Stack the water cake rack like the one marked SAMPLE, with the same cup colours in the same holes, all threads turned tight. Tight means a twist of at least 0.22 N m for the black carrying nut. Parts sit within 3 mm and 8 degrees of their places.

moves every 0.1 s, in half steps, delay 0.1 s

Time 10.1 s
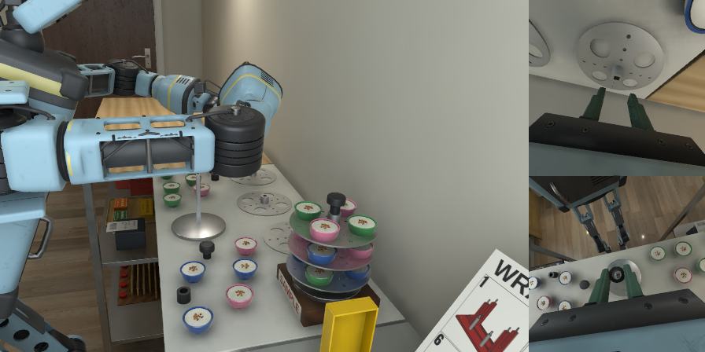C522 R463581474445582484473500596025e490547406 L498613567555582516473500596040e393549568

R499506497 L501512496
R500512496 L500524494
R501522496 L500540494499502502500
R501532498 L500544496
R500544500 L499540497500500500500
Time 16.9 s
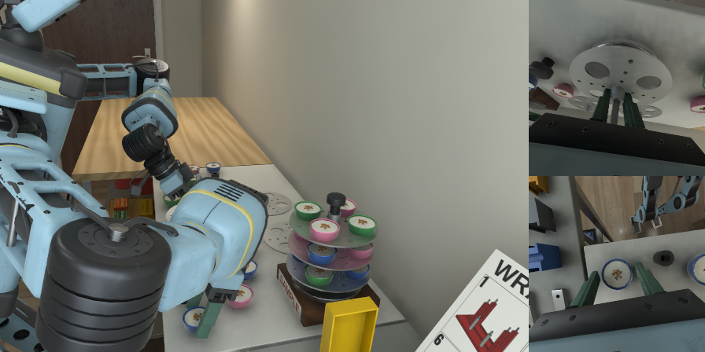C522 R476621386468594488464500593063e468554321 L466615475556582511480500598023e423546541

L500500500
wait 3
R500500500500500500460 L500500500500500500540
R500500500500500500460
R500500500500500500460
R500500500500500500490
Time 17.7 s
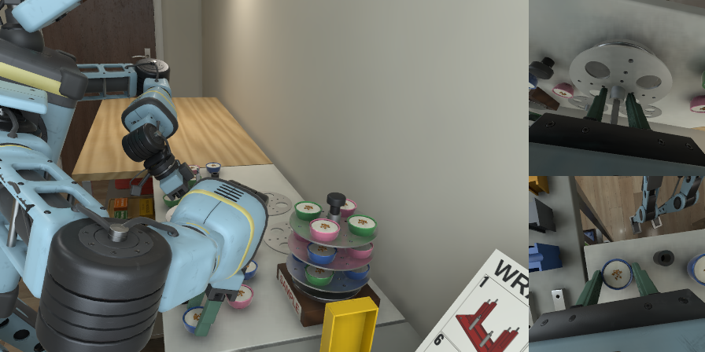C522 R476622386468594488464500593050e468554321 L466615475556582511481500598048e423546541

R500500500500500500490
R500500500500500500490
R500494500 L493490497
R500476500 L474462494
R500462504500502500500 L461444496500498500500
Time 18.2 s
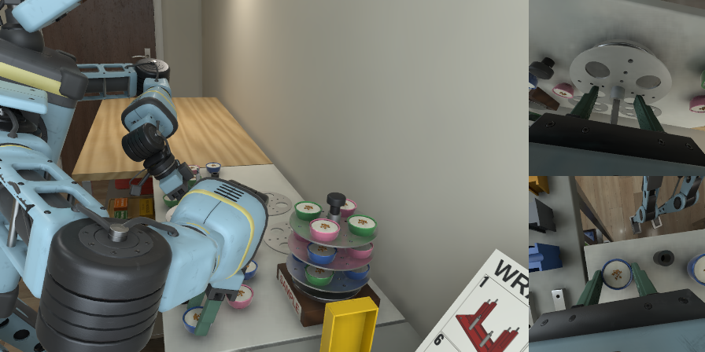C522 R476621386468594488464500593050e468554321 L465613474556582511481500598063e423543541

R499466519500506500500 L465456501499496502500
R498476544500514500500 L471478521497492507500
R500478582500526500500 L465494557496484516500
R499478613500534500500 L457502588494476521500
R496478632502538501500e562512588 L452512606492470527500
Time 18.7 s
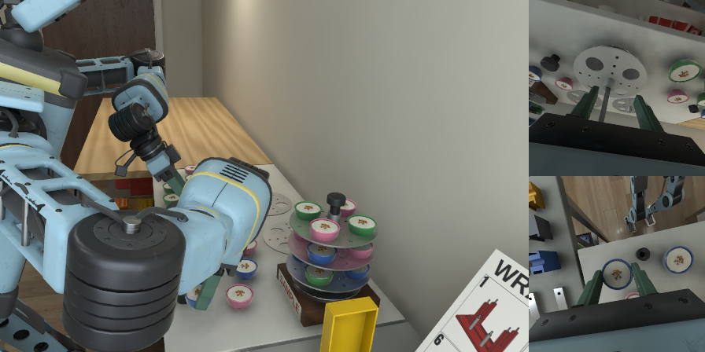C522 R476613399467594492478500598050e477555331 L455605482549586514472500596063e415539551

R497480636502540501500e558506593 L456516614489466528500
R497486634502542501500e550506597 L465518617487464527500
R497490634500542500500 L480518619485466527500
R497494634500542500500 L497518619484466526500
R499498635502542501500 L513518621482466525500
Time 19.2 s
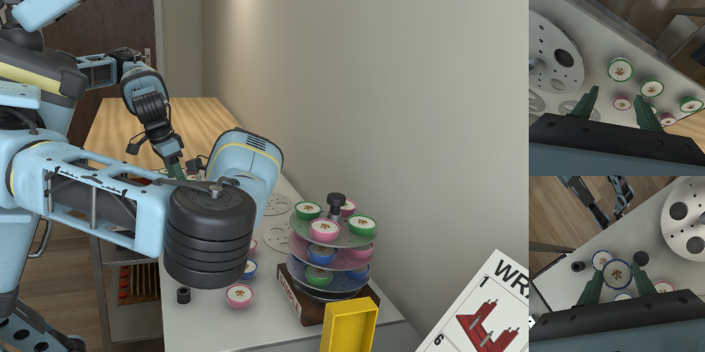C522 R475609435466594504516501599050e490558358 L446609513521597514443500582063e390541569

R500500633503542499500 L520516619481466522500e448508523
R499502620503538499500e513500593 L521514607482470519500e464506514
R499500590503530499500 L516510581486478514500e480506507
R501498554503518499500 L508506550491486507500
R502502522500508500500 L503502520497492503500
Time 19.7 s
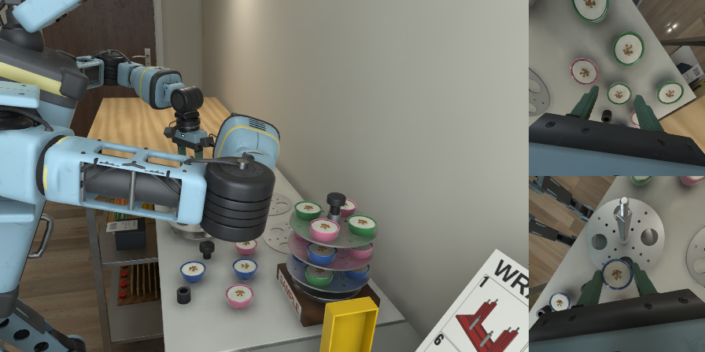C522 R474608466470594516547500588050e493558380 L450613541501600501423500564063e381544573

R500502504
hold
hold
hold
hold
hold
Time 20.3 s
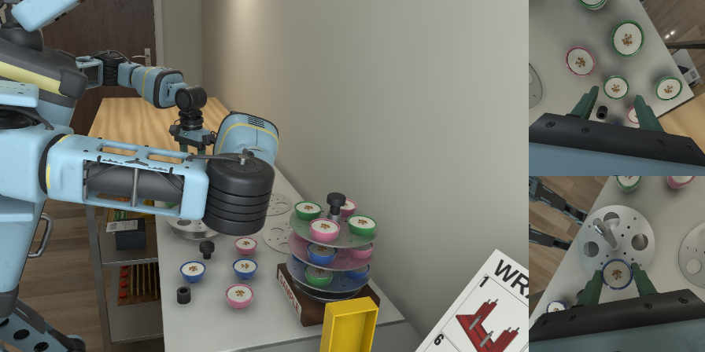C522 R474608467470594516548500588050e493558381 L450613542500600500422500563063e381544573

R500508500 L501510498
R500516500 L501522496
R498524499 L501534498
R499528502 L501540498
R499522502 L499534497
R500514500 L500522500
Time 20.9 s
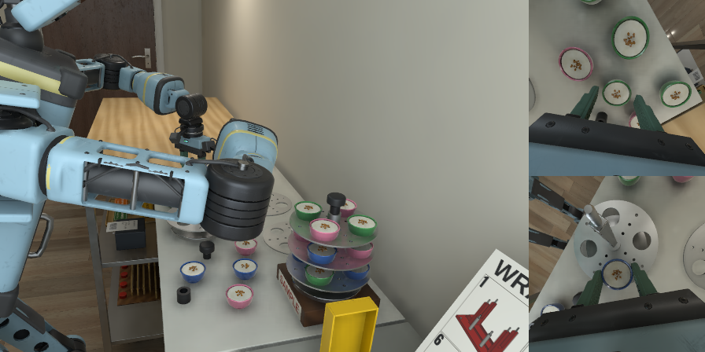C522 R474614467470594516548500588050e493561381 L451621541500600500422500563063e383548572

L500510500
hold
hold
hold
R500502500500500500513 L500500500500500500460
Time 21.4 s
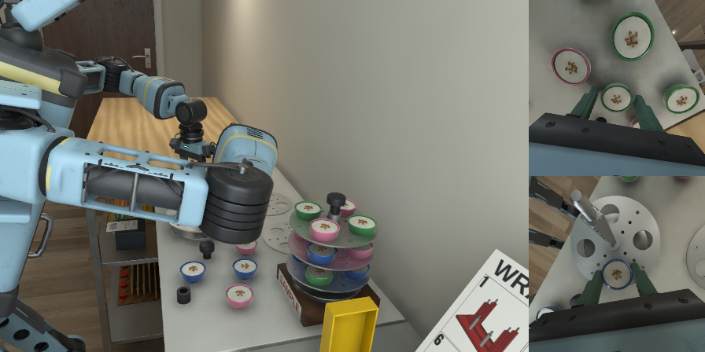C522 R474615467470594516548500588050e492562381 L450623541500600500422500563063e383548572

L500500500500500500460
R500500500 L500500500500500500460
L500500500500500500490
R505484498 L500490500500500500490
R512460492 L500470500500500500490
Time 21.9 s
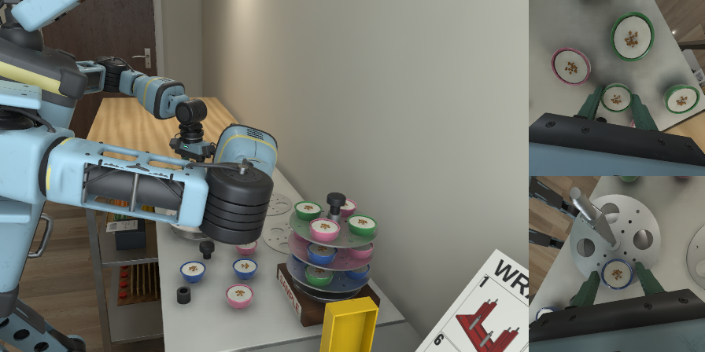C522 R474614467470594516548500588063e493561380 L450622541500600500422500563050e383548572

R516452487501498498500 L498458495
R515468482499494497500 L493460484e497476501
R522488461495484492500 L481456465
R533502431493468484500 L466438438
R542508407493456480500 L460430416
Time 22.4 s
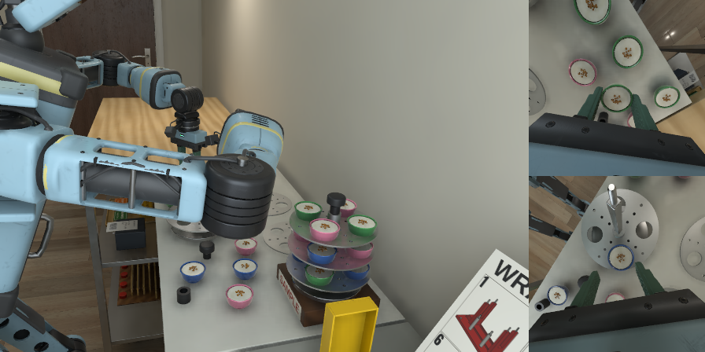C522 R480607458474596510536500593063e493557374 L447609534501600500422501563050e381542573

R546516393492450476500e493482431 L461434401499500502500
R548522392494446472500e488482420 L474452391
R548522392497446473500e480488413 L491474381e575474462
R542518409498454478500 L504490373e596480447
R530512432500466483500 L510498369e603486435
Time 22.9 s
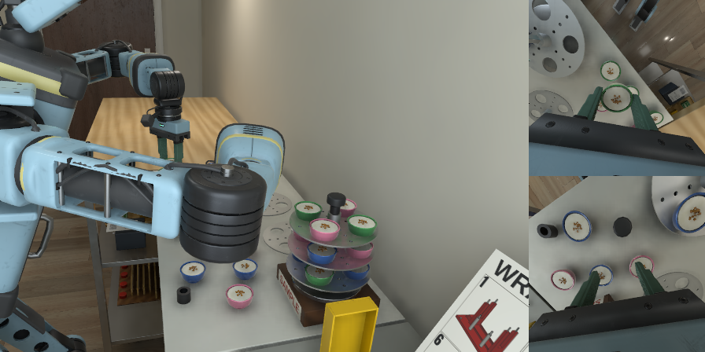C522 R493612430495600500490500599063e489553353 L442598503500600500422500563050e396535565

R517508462500480489500 L518506372e602496426
R506504485 L529516380e596506417
L545530391e591518409
R500500500500500500500 L558544400e581530407
R500500500 L558546417e562530419
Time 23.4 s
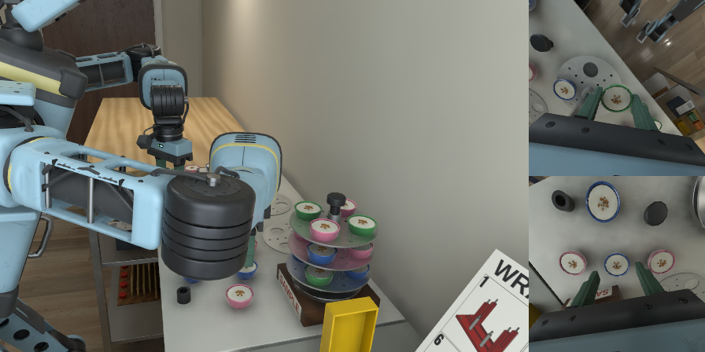C522 R495613425500600500481500598063e487553348 L451605472500600500422500563050e422538542

L546532443
L527522470
L513510490
hold
hold
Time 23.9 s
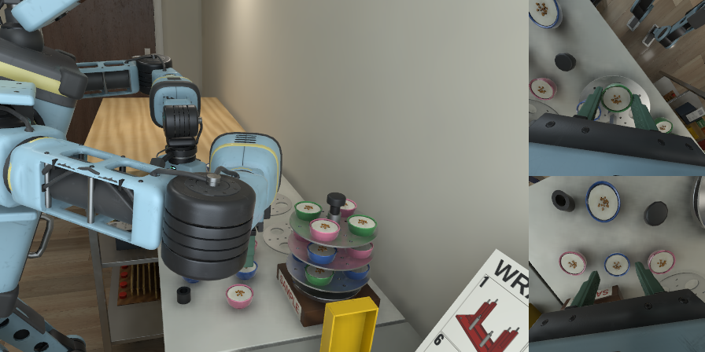C522 R495613425500600500481500598063e487553348 L458610463500600500422500563050e428541533

hold
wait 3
R502510501 L499506502
R502520501 L499514504
R503534499 L500522504
R503540499 L501526503
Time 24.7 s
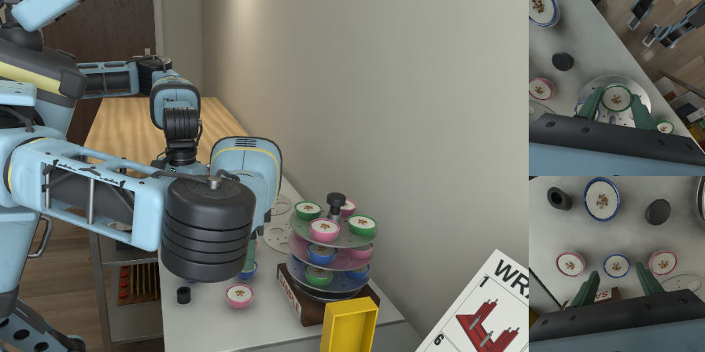C522 R495617425500600500481500598063e487555348 L458613464500600500422501563050e428542534

R502534501 L500522500
R500522500 L500512500
R500510500 L500504500
hold
hold
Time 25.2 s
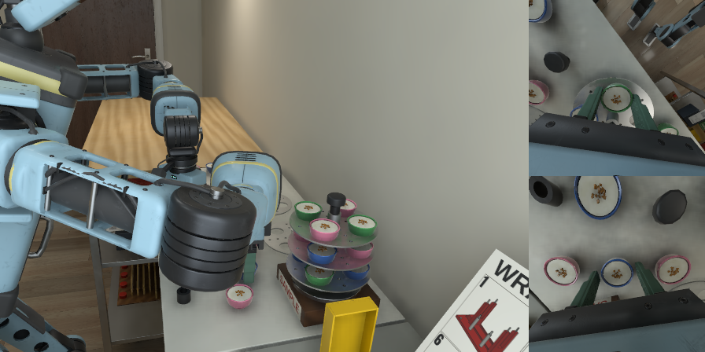C522 R496623425500600500481500598063e487557349 L458616464500600500422500563050e428544533

R500500500500500500460 L500500500499500502513
R500500500500500500460
R500500500500500500460
R500500500500500500460
R500498500500500500490 L500496500
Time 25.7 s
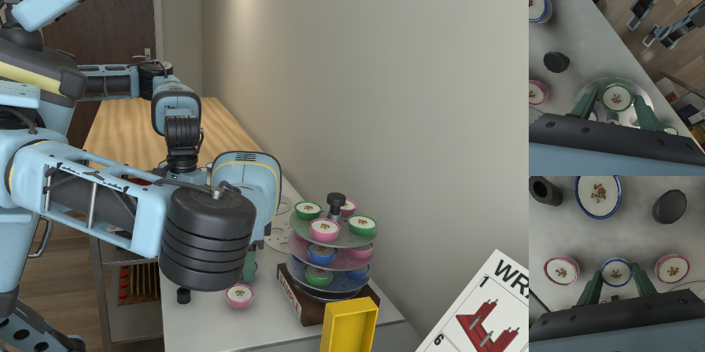C522 R496623425500600500481500598050e487557349 L458616464500600499422500563063e428545533

R500480500500500500490 L500472500
R497462501500498500490 L499450502
R493454508500490500500 L495452509
R484452519500478500500 L486468520e486472518
R471432540500456500500 L469476548e469476546
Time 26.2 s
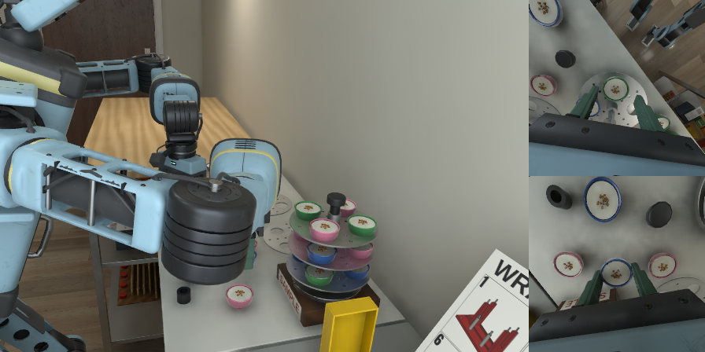C522 R494613427500600500473500596050e487554350 L456606466500600500422500563063e426539536

R457408561500432500500 L451474577e448482572
R446398573498418499500 L435478595e430488587
R442394576500414500500 L431478602e413484591
R443398575500414500500 L430480602e402488586
R443404574500412500500 L434484603502498501500e393494581
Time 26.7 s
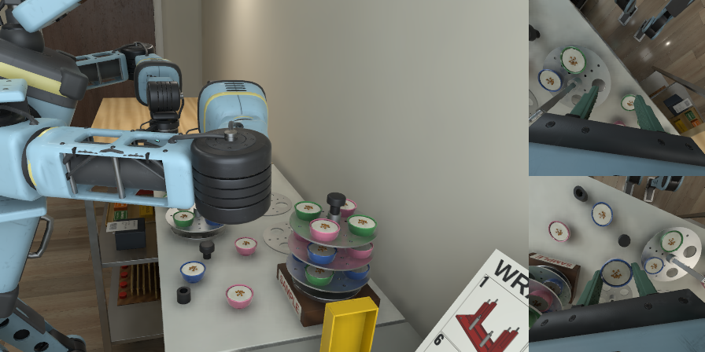C522 R480587445500600500415500553050e493542369 L440600490500600499422500563063e405535559

R441428580500408500500 L444492607502488501500e386500574
R438458583498404499500 L453504610502474501500e384510562
R436478587500400500500 L471518613502454501500e388520551
R436496587500398500500 L485532616499436502500e395526539
R437508585500400500500 L490538619499428502500e406528526
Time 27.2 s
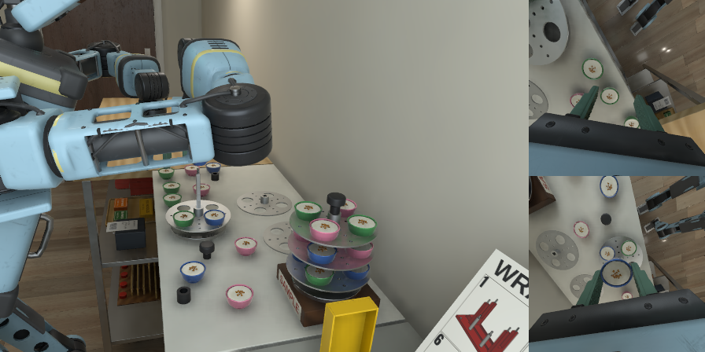C522 R463576468500600499406500465050e492536398 L429603521500600499406500534063e375538574

R442516578503408499500 L493536617502426501500e413522520
R459550557502434501500 L491536617502428501500e425520512
R477588532500462500500 L492534610502432501500e440518507
R493618512500484500500e499562508 L495528586502446501500e457512505
R499628502e501566496 L497518557500464500500
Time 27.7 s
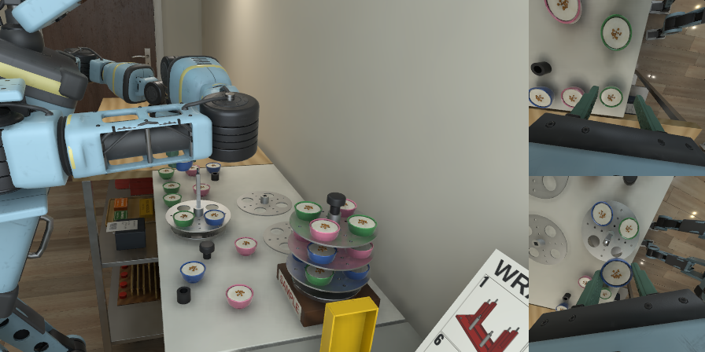C522 R454594481500600499437499422050e488546412 L427612550499600500404499472063e357544577

R503600499 L500506528501482498500
R501570498 L499504508
R500532500
hold
R500500500
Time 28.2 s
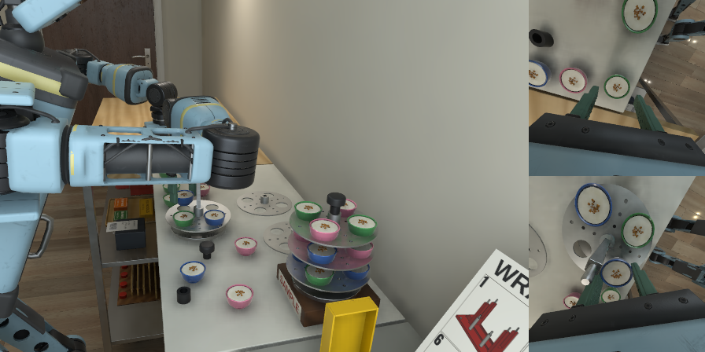C522 R454610481500600500437500422050e488555411 L427613554500600500407500464063e355544577

hold
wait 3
R500506500 L501510498
R499514502 L504520495
R499522502 L504534495
R499526502 L503540497
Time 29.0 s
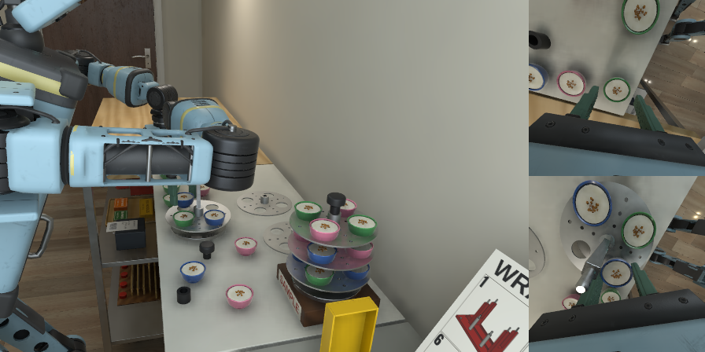C522 R454612481500600500437500423050e488556412 L427617553500600500407500464063e356545577

R499522502 L501534498
R500512500 L500522500
R500504500 L500512500
hold
hold
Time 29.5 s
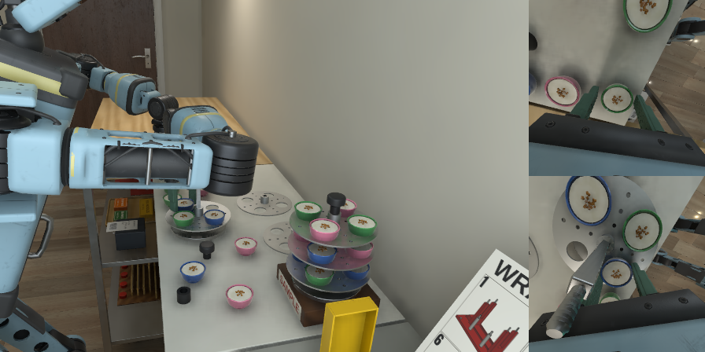C522 R453615481500600500437500423050e487558412 L427623553500600500407500464063e357547577

hold
R500500500500500500513 L500498500500500500460
L500498500500500500460
L500500500500500500460
L500500500500500500490
R500486500 L500490500500500500490
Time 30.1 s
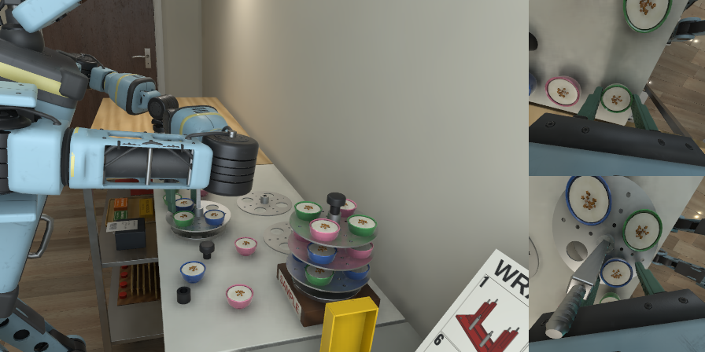C522 R453616481500600500437500423063e487558412 L427623553500600500407500464050e357547577

R500460500 L500470500500500500490
R498448495501502498500 L505462493500494500500
R493460484499506497500 L511470483499484502500
R485472462493516495500 L527478459499466502500e542486497
R474476434490530492500 L546478432500440500500e569484493
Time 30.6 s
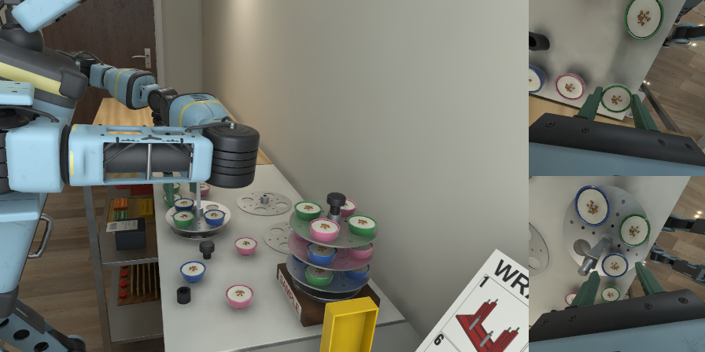C522 R452606479501600499434500425063e488553410 L429616550500600500410499456050e361545577

R469478413487540489500e511474478 L558478411500422500500e592486484
R474484402483546489500e510474474 L561482404499418502500e600490479
R483488399481548488500e509456471 L563482404500416500500e601492471
R497494396478552491500e512458458 L563488404500414500500e602494463
R508498390475556492500e514468443 L564490402498412499500e602494454
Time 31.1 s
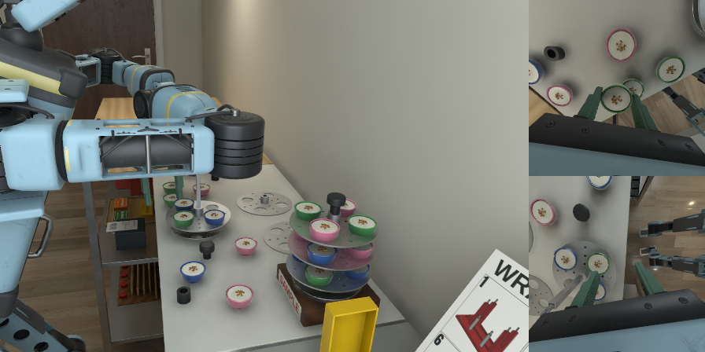C522 R447602454509598483410501456063e491544402 L445611526500600500462500407050e388542570

R517500384474558494500e512462430 L567492399498410499500e601496445
R520500381474562496500e510468414 L568496396499406502500e603500435
R528508382472562500500e509494399 L570500392499404502500e599504422
R539520389473560504500 L571498390500404500500e593502414
R552536398474556505500 L561500404500414500500e573502423
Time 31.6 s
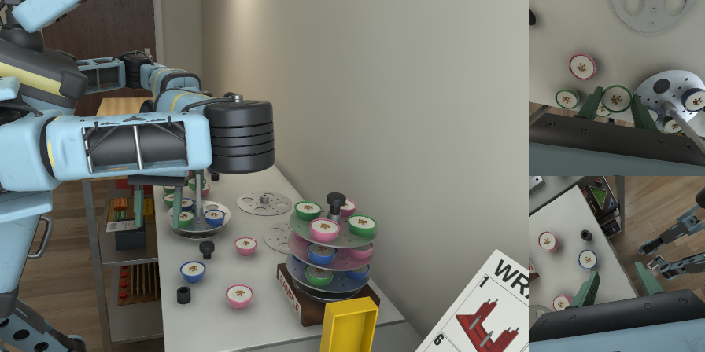C522 R453602424496591459401500510063e494540377 L464610498499600500546501411050e415542551

R563550411478550507500 L546500430500436500500
R560548429483540506500 L528498461499462497500
R545538451487528506500 L510500485
R526522471492516503500
R511510489 L499500504500500500500
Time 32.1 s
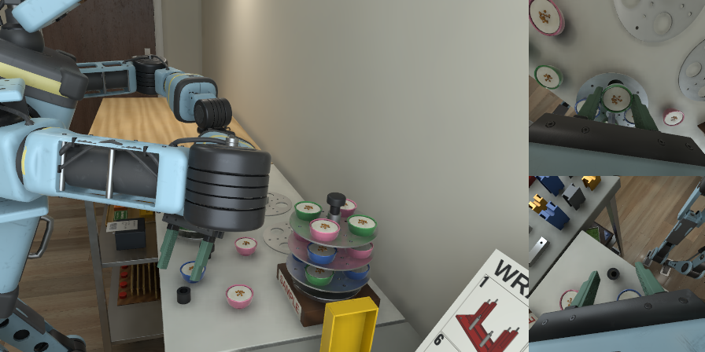C522 R466613404473582450412499547063e491547357 L472610484500600500578500437050e422542542

R503502499499502497500
hold
L500500500
hold
hold
R500510500500500500479 L499506502
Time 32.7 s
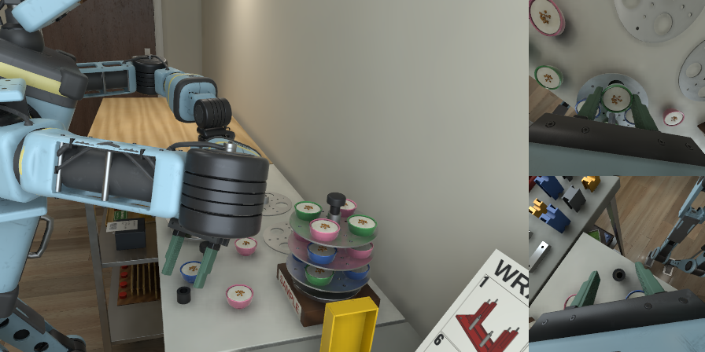C522 R467614403473582450413500548063e490547357 L472610485500600500578500437050e422542542

R500520500 L500514504
R500532500 L500524504
R501538498 L499528504
R501534498 L499522502
R500522500 L500512500
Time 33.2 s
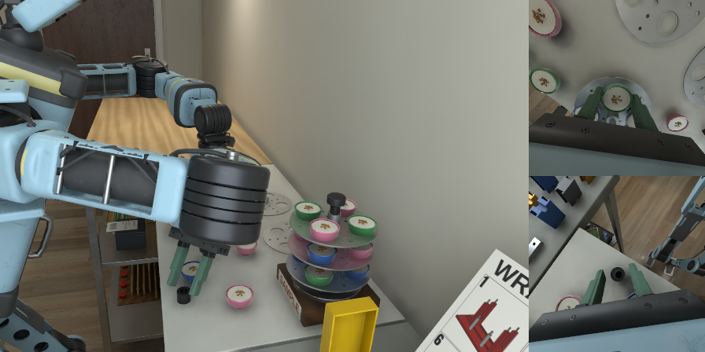C522 R467621403472582450413500549042e491551358 L472615486500600500578500437050e422546542

R500510500 L500506500
hold
hold
hold
R500500500500500500460 L500502500500500500513
R500500500500500500460
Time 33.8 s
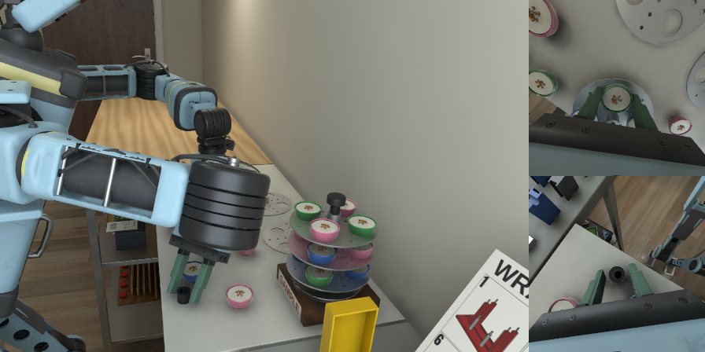C522 R467623403473582450413500548042e491552358 L472616486500600500578500437050e422546542

R500500500500500500460
hold
hold
hold
R500490500e501488503 L500484500
R499470502 L500458500
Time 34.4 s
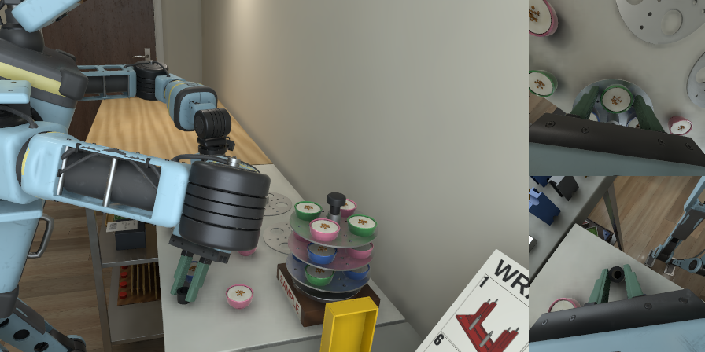C522 R467623403473582450413500548025e491551358 L472616486500600500578500437063e422546542

R499458508 L500450504
R498456516499504502500 L498464512
R498446538499514502500 L496482539e480484524
R497424568500524500500 L493492574e464488544
R496406588500532500500 L490500603e447494559
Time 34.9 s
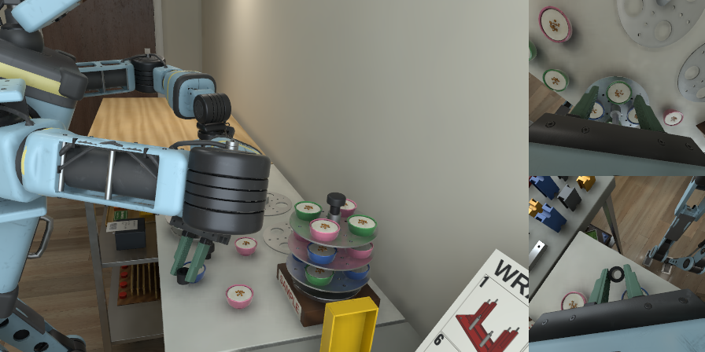C522 R467610409469582452416500555025e492544363 L472607491500600500578500437063e417540548

R492400598499534502500 L487508617
R493402602501536503500 L488510620
R493410602502536501500e501454565 L485514621
R493428611500540500500e498460572 L487512622
R493454624500544500500e496476578 L487510622
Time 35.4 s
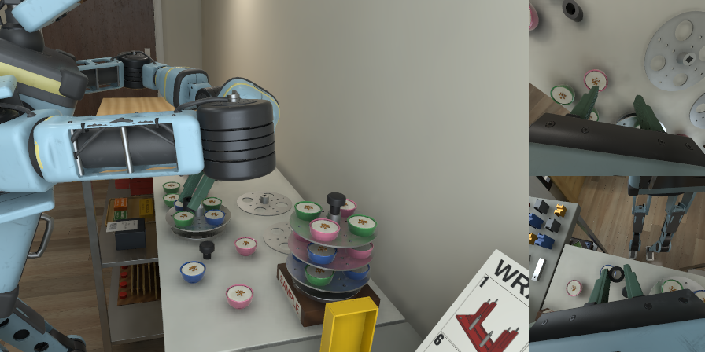C522 R465585436455582465438500579025e493532381 L468609523499600500577500437063e401543563

R492478632501548503500e493492583 L487512622
R492492636502548501500e489500588 L489510622501498498500
R494500620502542501500e488504575 L488510620
R496504588502532501500e490506554 L488510620
R498504551500520500500e493502529 L488510603
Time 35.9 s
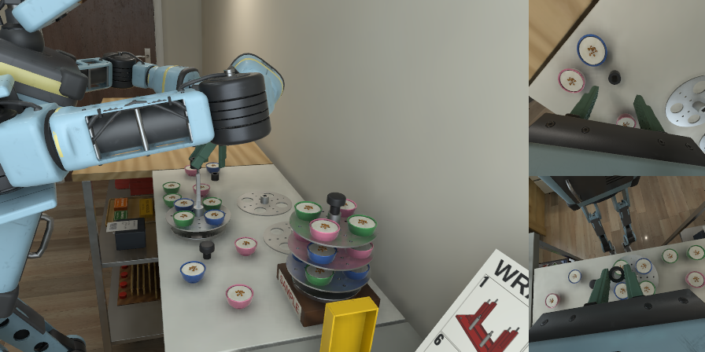C522 R463580470444582485474500597025e490532402 L464612556500600499578500437063e389545570

R501502520 L493506572
L495506541
L498500516
hold
hold
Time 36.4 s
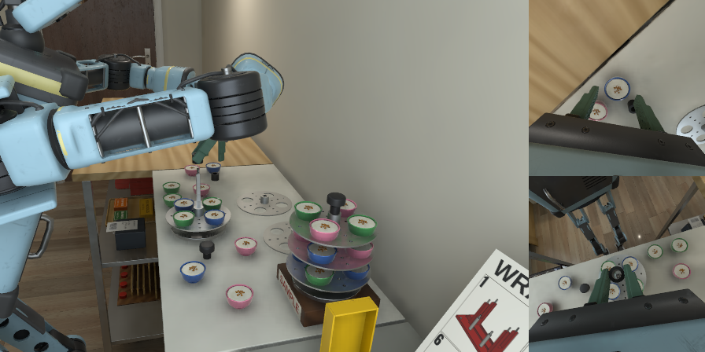C522 R463580474444582488480500598025e490532403 L463614570500600499578500437063e387546571

hold
hold
R501506498
R501512496
R501520496
R501530496
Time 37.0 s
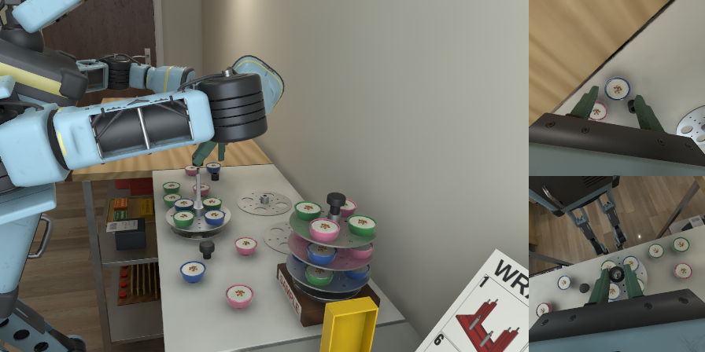C522 R463583474444582488480500598025e490533403 L463614570500600500578500437063e387546571

R499540497
R500548500
R500562500501502498500
R500576500e502534505
R500580500e500534504
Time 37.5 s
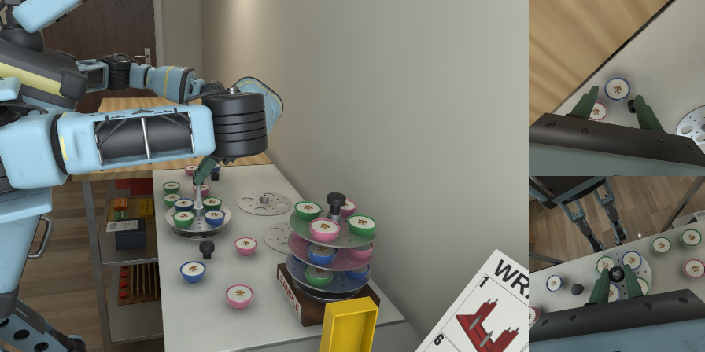C522 R463598473444582489481500598025e491541403 L463614570500600500578500437063e387546571

R502574501
R500552500
R500528500
hold
hold
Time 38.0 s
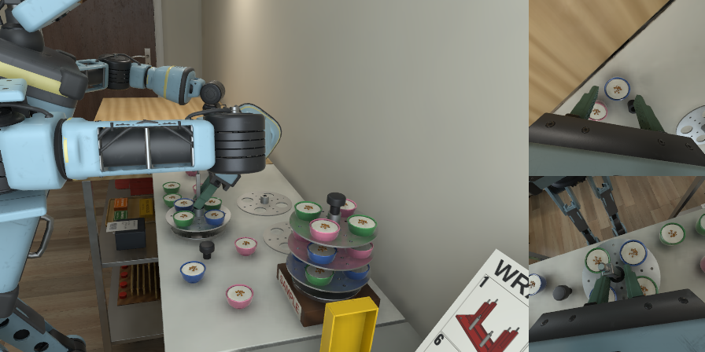C522 R463609473444582489481500598025e491547404 L463614570500600500578500437063e387546571

hold
R500502500500500500517
hold
hold
R500500500
R504494501
